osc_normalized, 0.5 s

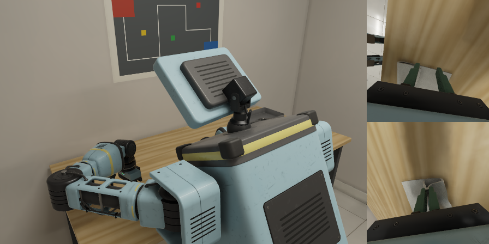R 472 -108 48, 39 5 -92, -91 -11 -39, 7. L 479 203 84, -15 -2 -99, 98 12 -15, 42. Base. Camera -377 532 779, 76 -52 -39, -57 -82 -2

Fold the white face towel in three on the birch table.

[-0.094, 0.003, -0.054, 0.007, -0.092, -0.002, 0.88, 0.000, 0.000, 0.000, 0.000, 0.000, 0.000, 0.24, 0.000, 0.000, 0.000]
